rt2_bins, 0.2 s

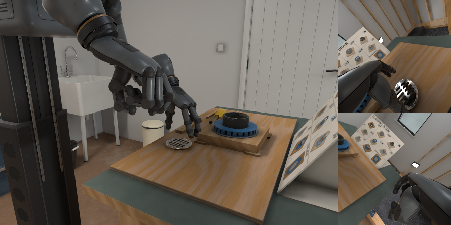R 482 -203 204, 1 0 -100, 99 16 1, 9, tips 17 29 107, 25 64 109, 6 44 75, -13 40 67. L 425 112 68, 4 -1 -100, -93 37 -4, 95, tips 16 9 123, 29 -103 124, 6 -103 125, -13 -40 67. Base. Camera 690 -535 319, -41 87 -27, 91 42 0

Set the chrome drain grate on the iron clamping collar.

0 128 128 128 128 128 128 231 128 128 128 128 128 128 128 128 128 128 128 128 126 127 112 128 128 128 1 128 128 128 128 128 128 128 128 128 128 128 128 128 128 128
